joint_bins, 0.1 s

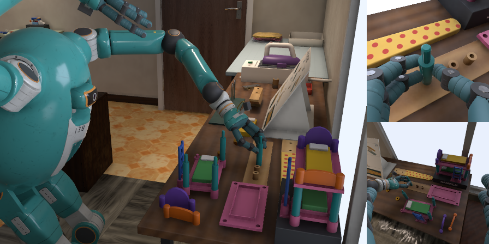R joints 65 114 19 130 -75 73 -36, 404 -237 484, 83 24 -50, 24 -97 -8, 126, tips 0 -75 146, 12 74 147, -12 74 147. L joints 106 48 -98 85 -139 22 -25, 697 15 64, 64 -48 -60, -60 -80 0, 11, tips 0 13 145, 12 -16 147, -12 -13 146. Torso joints 410. Base. Camera 611 -1115 599, -12 92 -37, 99 13 -1

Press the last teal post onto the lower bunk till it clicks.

128 128 128 128 128 128 128 255 128 128 128 128 128 128 128 128 128 129 129 128 129 129 128 127 0 128 125 125 128 132 125 128 131 126 128 128 128 128
